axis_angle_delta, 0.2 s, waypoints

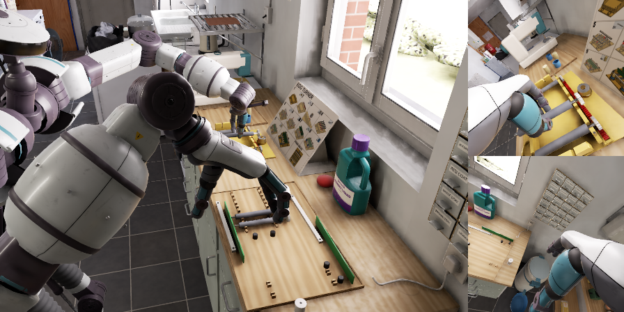R 621 -423 480, 0 0 -100, 100 0 0, 119, tips 21 -14 152, 30 130 154, 6 130 155. L 682 572 109, -1 0 -100, 20 -98 0, 14, tips 21 -41 153, 29 -74 154, 6 -75 154. Base. Camera 587 -963 922, 4 85 -52, 100 -4 1

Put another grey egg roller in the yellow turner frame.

right position: 0.0 0.0 0.0; thumb: 0.0 0.0 0.0; index: 0.0 0.0 0.0; middle: 0.0 0.0 0.0
left position: 0.0 0.6 -2.8; rotation: 0.62 -0.78 -0.11 0.5; gripper: 0.0; thumb: 0.1 -1.6 -0.5; index: 0.0 1.1 -0.3; middle: 0.0 0.5 -0.3
base: 0.0 0.0 0.0
